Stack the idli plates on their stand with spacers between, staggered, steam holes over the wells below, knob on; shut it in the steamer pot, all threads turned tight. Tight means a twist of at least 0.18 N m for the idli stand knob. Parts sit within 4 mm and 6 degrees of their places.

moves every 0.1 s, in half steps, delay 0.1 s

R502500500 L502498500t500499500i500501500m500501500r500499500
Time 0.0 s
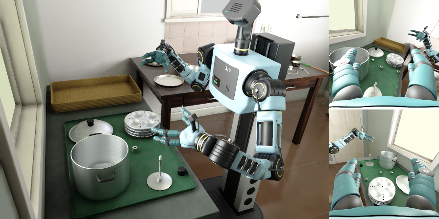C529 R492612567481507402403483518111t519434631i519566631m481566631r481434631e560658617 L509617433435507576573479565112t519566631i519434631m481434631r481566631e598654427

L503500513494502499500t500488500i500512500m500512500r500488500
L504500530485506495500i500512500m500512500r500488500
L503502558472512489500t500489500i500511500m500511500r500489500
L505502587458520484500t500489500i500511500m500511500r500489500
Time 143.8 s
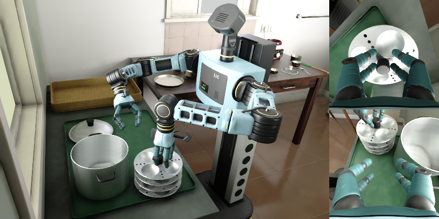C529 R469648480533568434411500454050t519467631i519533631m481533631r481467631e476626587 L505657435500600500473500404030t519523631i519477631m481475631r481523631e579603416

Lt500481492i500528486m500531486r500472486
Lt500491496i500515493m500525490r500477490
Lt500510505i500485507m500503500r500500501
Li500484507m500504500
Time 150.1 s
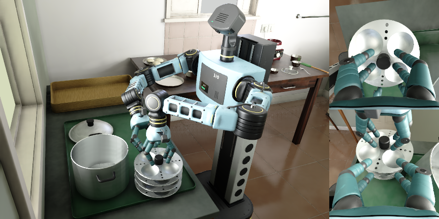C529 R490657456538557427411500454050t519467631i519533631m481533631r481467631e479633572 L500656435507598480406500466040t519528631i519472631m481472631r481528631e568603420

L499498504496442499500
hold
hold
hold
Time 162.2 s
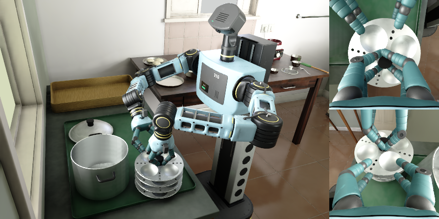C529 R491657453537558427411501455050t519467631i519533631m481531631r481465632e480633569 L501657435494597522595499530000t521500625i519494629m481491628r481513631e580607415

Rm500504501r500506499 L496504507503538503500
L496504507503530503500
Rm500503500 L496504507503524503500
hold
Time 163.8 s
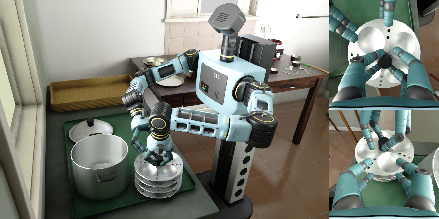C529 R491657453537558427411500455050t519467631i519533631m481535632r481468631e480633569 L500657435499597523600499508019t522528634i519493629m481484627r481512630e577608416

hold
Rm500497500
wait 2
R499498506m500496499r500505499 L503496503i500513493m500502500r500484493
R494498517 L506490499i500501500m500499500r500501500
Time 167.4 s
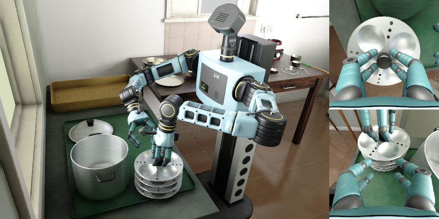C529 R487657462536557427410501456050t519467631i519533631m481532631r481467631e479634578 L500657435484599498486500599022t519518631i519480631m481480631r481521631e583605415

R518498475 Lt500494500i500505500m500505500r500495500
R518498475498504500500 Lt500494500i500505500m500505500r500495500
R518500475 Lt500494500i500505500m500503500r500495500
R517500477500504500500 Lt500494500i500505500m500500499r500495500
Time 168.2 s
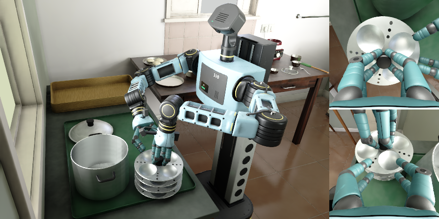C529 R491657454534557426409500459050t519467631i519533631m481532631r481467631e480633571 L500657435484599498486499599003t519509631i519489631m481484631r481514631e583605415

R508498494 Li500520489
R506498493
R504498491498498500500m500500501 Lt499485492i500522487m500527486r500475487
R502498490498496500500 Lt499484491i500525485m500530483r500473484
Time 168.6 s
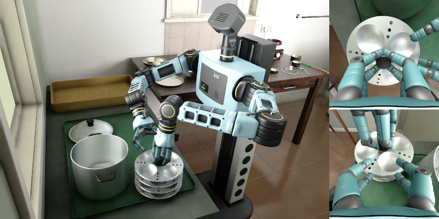C529 R492657453534558426409500459050t519467631i519533631m481533631r481466631e480633570 L501657435484599498486499599000t520503629i519492630m481487631r481511630e583605415

R502498492498494500500m500501501r500501500 Lt499483490i500527482m500532481r500470482
R502498492498492500500
R501498494498490500500r500502500
R499498494498490500500 Lm500532481
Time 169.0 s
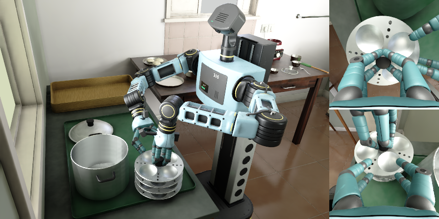C529 R492658452535558426410500457050t519467631i519533631m481533631r481466631e480633569 L501657434485599498485500599000t520502629i519492630m481487631r481510630e583605415

R499498494498490500500
R501498494498492500500
R501498496498492500500r500503500
hold
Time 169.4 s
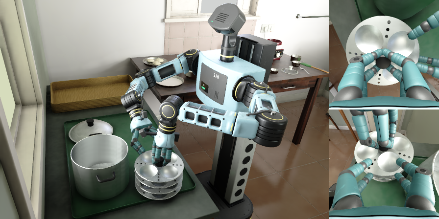C529 R491658452539558428412500453050t519467631i519533631m481533631r481466631e481633567 L501657434485599498485500599000t520502629i519491630m481487631r481510630e583605415

R502496500
R501498504
R497498512r500504500
R493498523
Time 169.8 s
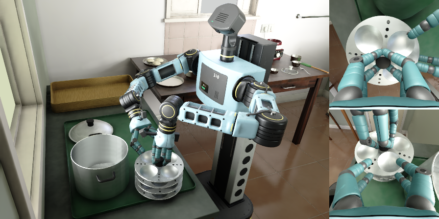C529 R491658452540558429413500451050t519467631i519533631m481533631r481466631e481633566 L501657434485599498485499599000t520502629i519491630m481487631r481510630e583605415

R486498536
R479498549r500501500
R475498556r500499500 Lt498489494i500521488m500524487r500479488
R475498556m500499500r500498500 Lt498490494i500519489m500523488r500480489
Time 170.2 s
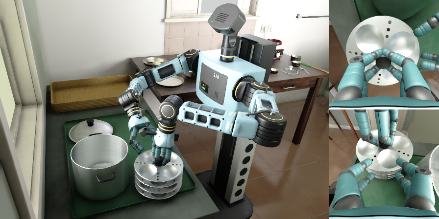C529 R489657456541557429413500450050t519467631i519533631m481534631r481469631e480634570 L500657435485599498486499599000t520502629i519491630m481488631r481510630e583605415

R478498552
R480498543
R486500536
R490500524
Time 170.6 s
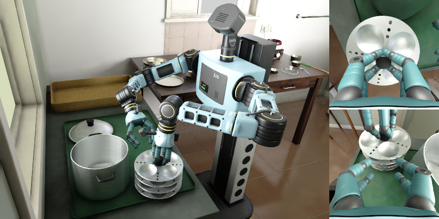C529 R485657464541557429413500450050t519467631i519533631m481533631r481468631e479635577 L500657435484599499486499599000t520503629i519492630m481488631r481511630e583605415

hold
hold
hold
hold
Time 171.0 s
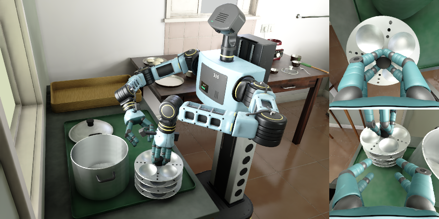C529 R483658466541557429413500450050t519467631i519533631m481533631r481467631e479635580 L500657435484599499486499599000t520503629i519492630m481488631r481511630e583605415

hold
hold
L502494502
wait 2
R507494522502508500500 L502486502497500503500
R517490545505516503500 L502476502t499487492i500522487m500526486r500476486
R526484576509526504500e488472588 L501464504498500502500t499485491i500525485m500529484r500473484
R536480596511534505500 L501452506498500498500t499483490i500527483m500531481r500471482e487480505
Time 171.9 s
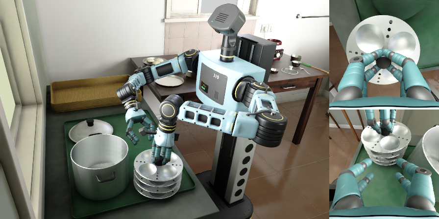C529 R484657469537559428411500455050t519467631i519533631m481533631r481467631e478635583 L500656435484599498486500599000t520503629i519492630m481488631r481511630e583605415

R541478610514538503500 L503434507499500494500e482468508
R542478612514538503500 L501412504500500492500
R537480599514534503500 L502396502
R529482578510528502500 L503386503
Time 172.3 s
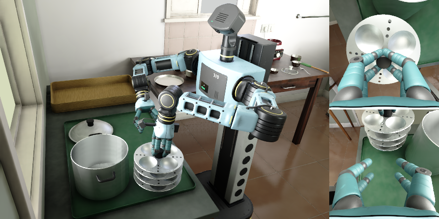C529 R489654485521564426404500473050t519467631i519533631m481533631r481467631e477628600 L500646435487599498486500599000t520502629i519492630m481489630r481511630e582601416

R520490550 L503382503
R510494527504510501500 L503380503
L503380497
L501386486
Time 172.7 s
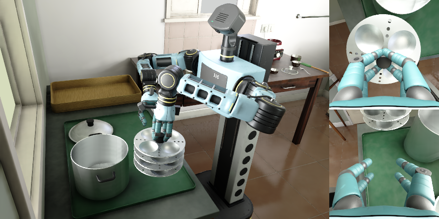C529 R492652493512567427401500483050t519467631i519533631m481533631r481467631e479625609 L501629435488599498486500599000t520502629i519492629m481490630r481511630e579596417

L499404461
L496426436500500500500
L493454412
L494474400
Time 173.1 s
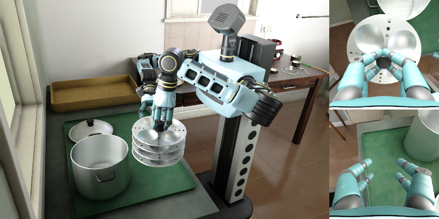C529 R492652493512567427401500484050t519467631i519533631m481533631r481467631e479625609 L500616430488599498486500599000t520502629i519492630m481490630r481511630e577591420

L494488400
L494494406
L495494423
L497494442
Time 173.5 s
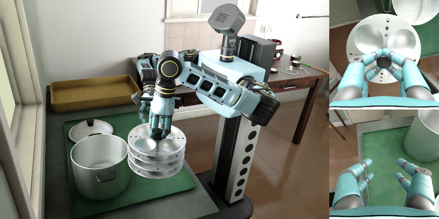C529 R492652493512567427401500484050t519467631i519533631m481533631r481467631e479625609 L498614415488599499486499599000t521502629i519492630m481491630r481509630e575590420

L499494467
hold
hold
L502494502
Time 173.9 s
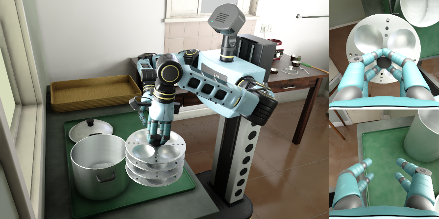C529 R492652493512567427401500484050t519467631i519533631m481533631r481467631e479625609 L498614407488599498486500599000t521502629i519492630m481491630r481509630e573590421

hold
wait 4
L505492505
hold
hold
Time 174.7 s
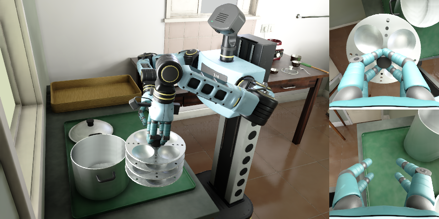C529 R492652493512567427401500484050t519467631i519533631m481533631r481467631e479625609 L498614407488599498486500599000t521502629i519492630m481491630r481509630e573590421

hold
hold
B500500496
B500500484
B500500466
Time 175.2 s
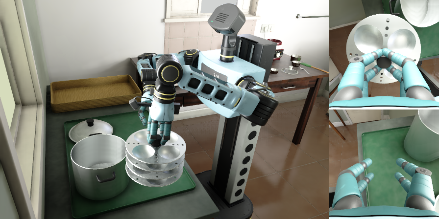C529 R492652493512567427401500484050t519467631i519533631m481533631r481467631e479625610 L498614407488599498486500599000t521502629i519492630m481491630r481509630e573590421

B500500449
B500500437
B500500431
L503492505 B500500431
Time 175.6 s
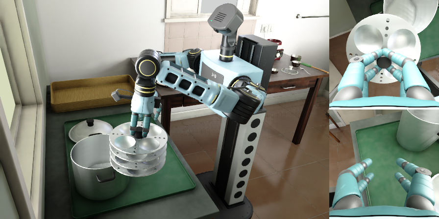C529 R486652506503568426400500497050t519467631i519533631m481533631r481467631e489625623 L481614419488599500499500600000t521502629i519492630m481491630r481509630e558590423

B500500436
B500500447
B499500462
B500500480
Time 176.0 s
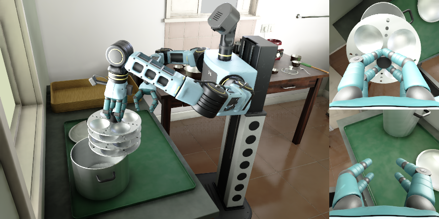C529 R481652524489567427401500515050t519467631i519533631m481533631r481467631e505625639 L460614440488599502517500599000t521502629i519492630m481491630r481509630e537590430

hold
hold
R502500500
hold
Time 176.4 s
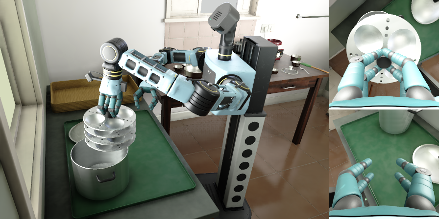C529 R481652528487567427402500518050t519467631i519533631m481533631r481467631e508625641 L457614445488599502521500598000t521502629i519492630m481491630r481509630e533590432

hold
L490496498498500500500
L475500492498500498500
L455506484497500495500
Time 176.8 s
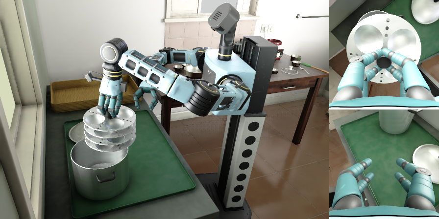C529 R481652528487567427402500518050t519467631i519533631m481533631r481467631e508625641 L457614445488599502521500598000t521502629i519492630m481491630r481509630e533590432

L443512481497500493500
L450520485
L465528490
L485534495
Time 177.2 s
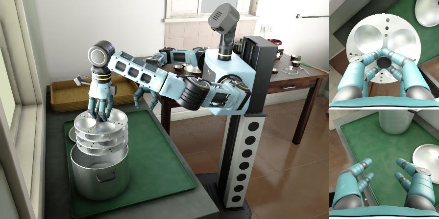C529 R481652528487568427402500518050t519467631i519533631m481533631r481467631e508625641 L448617441492600502521500598000t521502629i519492630m481491630r481509630e525589440

L497540497
L502550500
L503562503
L503572503
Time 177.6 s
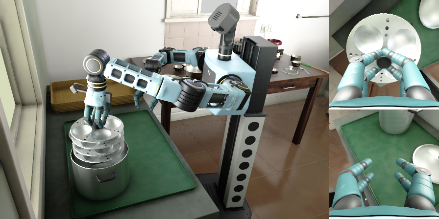C529 R481652528487567427402500518050t519467631i519533631m481533631r481467631e508625641 L446623440492600501521501598000t521502629i519492630m481491630r481509630e524592440

L505578503
L505582503
L505584503
L504582501
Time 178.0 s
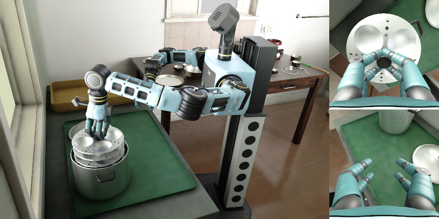C529 R481652528487567427402500518050t519467631i519533631m481533631r481467631e508625641 L446637441492600501521501598000t521502629i519492630m481491630r481509630e526598436

L504578501
L504564501
L505548503
L505526503
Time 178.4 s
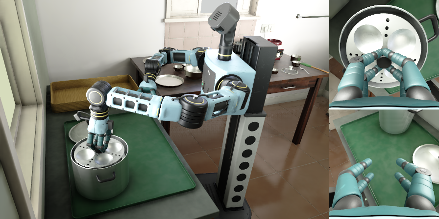C529 R481652528487567427402500518050t519467631i519533631m481533631r481467631e508625641 L446650440492600501520501598000t521502629i519492630m481491630r481509630e527604433

hold
hold
hold
L503492503
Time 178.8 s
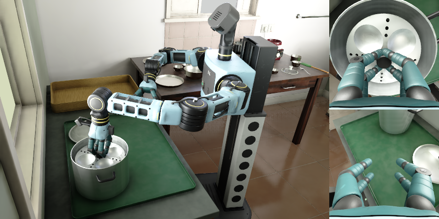C529 R481652528487567427402500518050t519467631i519533631m481533631r481467631e508625641 L446655440492600501521501598000t521502629i519492630m481491630r481509630e527606433

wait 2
L502494500498500498500
L502498498
L502502498
L504502501
hold
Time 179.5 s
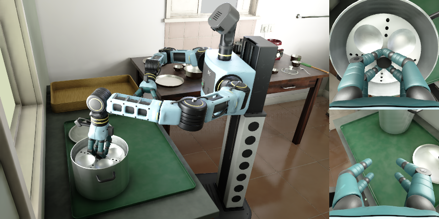C529 R481652528487567427402500518050t519467631i519533631m481533631r481467631e508625641 L446655440493600501521501598000t521502629i519492630m481491630r481509630e527606433

L503496503
Lm500528482
hold
hold
Lt498512503i500499500m500494500r500499500
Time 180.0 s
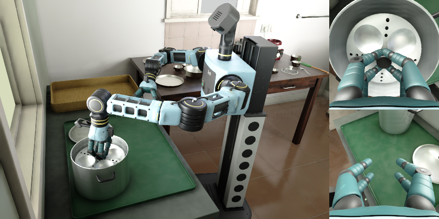C529 R481652528487567427402500518050t519467631i519533631m481533631r481467631e508625641 L446656440493600501521501598000t521502628i519492630m481491630r481509630e527606433

Li500499500m500495499r500499500
Li500501500m500495499r500499500
Lt498510502m500495499r500497499
Lt498510501i500503499
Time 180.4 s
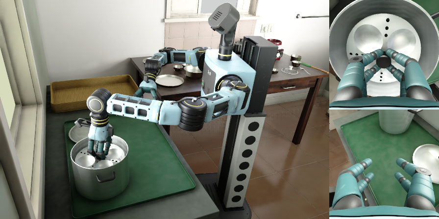C529 R481652528487567427402500518050t519467631i519533631m481533631r481467631e508625641 L446656440493600501521501598005t519512631i519490630m481486630r481511631e526606434

Lt499503500m500499500r499496498
hold
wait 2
Lt501496500i500495500m500503501r500504500
Li500495499r500507500
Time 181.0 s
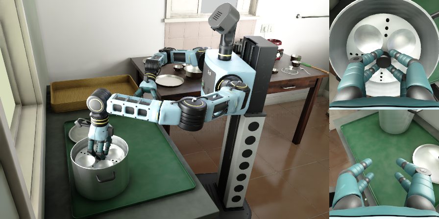C529 R481652528487567427402500518050t519467631i519533631m481533631r481467631e508625641 L446656440493600500521501598011t518517632i519491630m481484629r481511631e526606434

Li500495499
Li500495499m500504499r500506499
Li500494500m500506499r500500499
Li500495501m500507498r500497500
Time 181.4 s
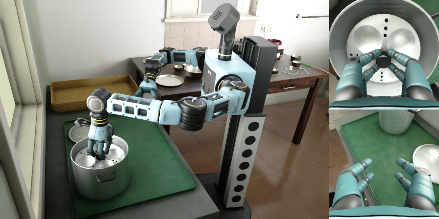C529 R481652528487567427402500518050t519467631i519533631m481533631r481467631e508625641 L446656440493600500521501598012t519514632i519486629m481485631r481517630e526606434

L503502503i500500501m500508497
Li500503501r500497501
Lt500500499i500504500
L502496502m500505497
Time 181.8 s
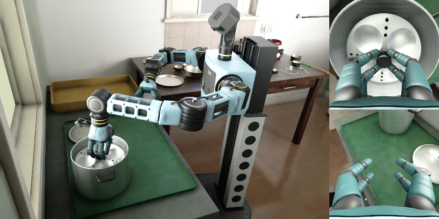C529 R481652528487567427402500518050t519467631i519533631m481533631r481467631e508625641 L446656440493600500521501598014t519514632i519483630m481488630r481515630e527606433

Lm500504498
Li500503500m500502498
Lm500500499
Li500502500m500499500
L501500504
Li500501500
Lt500501500i500499500r500501500
L502500502t500504500i500496500m500498500r500504500
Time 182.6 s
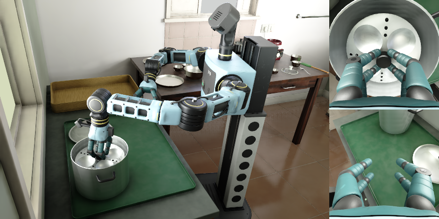C529 R481652528487567427402500518050t519467631i519533631m481533631r481467631e508625641 L446656440493600500520501598012t519514631i519485631m481487629r481514631e526606434

Lt500506500i500494500m500496500r500506500
Lt500517500i500482500m500481501r500517500
Lt500520500i500480500m500470501r500521500
Lt500516500m500476501
